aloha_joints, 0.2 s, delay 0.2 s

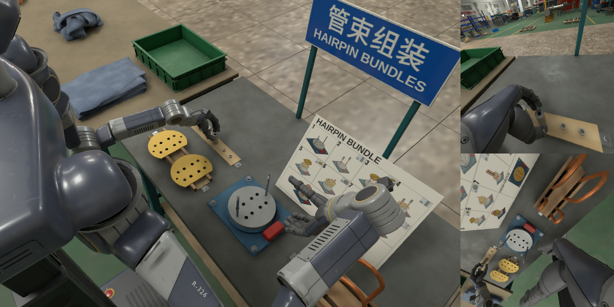R joints 72 73 -72 76 104 -103 99, 448 -313 307, -1 95 -31, -7 -31 -95, 96, tips 15 -12 123, 21 106 124, 4 106 125, -13 107 122, -28 104 102. L joints 43 19 -58 82 -1 -51 64, 572 180 65, 24 -35 -91, -82 -57 0, 36, tips 15 -21 124, 24 -72 125, 6 -72 125, -10 -40 67, -21 -39 60. Torso joints 735. Base. Camera 71 -527 942, 42 50 -76, 77 -63 1
[0.751, 0.325, -1.021, 1.434, -0.026, -0.898, 1.110, 0.38, 0.015, -0.021, 0.124, 0.024, -0.072, 0.125, 0.006, -0.072, 0.125, -0.010, -0.040, 0.067, -0.021, -0.039, 0.060, 1.262, 1.267, -1.260, 1.333, 1.823, -1.804, 1.727, 1.00, 0.015, -0.012, 0.123, 0.021, 0.106, 0.124, 0.004, 0.106, 0.125, -0.013, 0.107, 0.122, -0.028, 0.104, 0.102, 0.735, 0.000, 0.000, 0.000]

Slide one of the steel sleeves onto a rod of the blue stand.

[0.754, 0.325, -1.041, 1.368, -0.041, -0.831, 1.137, 0.25, 0.015, -0.026, 0.124, 0.024, -0.065, 0.125, 0.006, -0.064, 0.125, -0.010, -0.040, 0.067, -0.021, -0.038, 0.059, 1.261, 1.267, -1.260, 1.332, 1.822, -1.804, 1.726, 1.00, 0.015, -0.012, 0.123, 0.021, 0.106, 0.124, 0.004, 0.106, 0.125, -0.013, 0.107, 0.122, -0.028, 0.104, 0.102, 0.735, 0.000, 0.000, 0.000]
